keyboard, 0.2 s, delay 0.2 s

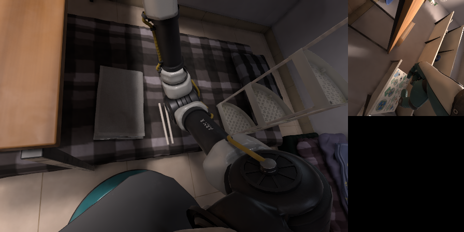R 54 135 518, 35 0 94, -93 -7 35, 19, tips 17 23 107, 17 71 107, 6 43 74, -10 40 66, -22 39 59. Base. Head -43 47. Camera 1012, 32 88 35, 94 -34 0

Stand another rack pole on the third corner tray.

> d9 f15 s2 k1 e3 j3 x6 thumb 1 6 -1 index 0 -5 -1 middle 0 0 -1 ring 0 0 -2 little 1 1 -1
